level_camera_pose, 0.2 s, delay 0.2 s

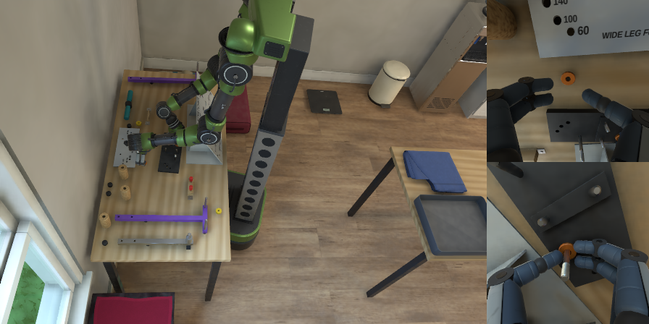R -115 1630 1239, 3 100 -3, -92 4 40, 14, tips 0 -15 129, 12 16 131, -12 16 131. L -270 1604 1110, 0 100 0, 10 0 99, 36, tips 0 27 129, 12 -26 131, -12 -26 130. Base. Camera 2446, 12 81 58, 99 -15 0
R471908560503600497408504540014t500500500i500500500m500500500 L433901528500600500510500599036t500500500i500500500m500500500 B500500500

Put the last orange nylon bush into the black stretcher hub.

R471900560503600497408504540025t500494501i500505500m500505500 L433901528500600500510500599037m500499500
